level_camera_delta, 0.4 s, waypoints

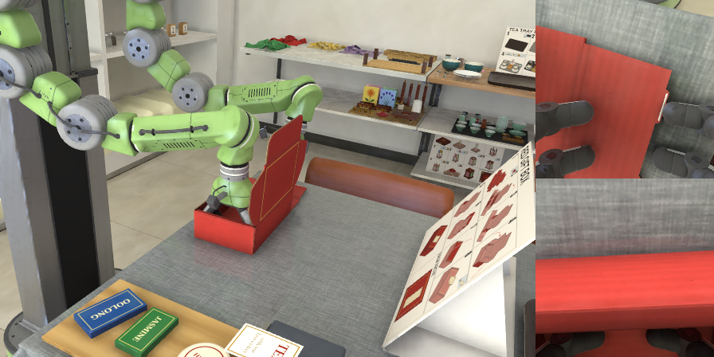R -42 550 870, 1 100 0, -90 1 44, 30, tips 18 -23 131, 18 24 130, -18 23 131, -18 -23 131. L 66 543 1139, -20 96 -20, 18 24 95, 47, tips 19 34 132, 18 -29 131, -18 -30 131, -18 29 130. Base. Camera 551, 3 42 91, 100 -6 0

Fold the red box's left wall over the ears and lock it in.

R497513502500499501506t500498501i500504504m500503503r500499501 L496497497508501525484t499492498i500500500m500499500r500501502 B500500500
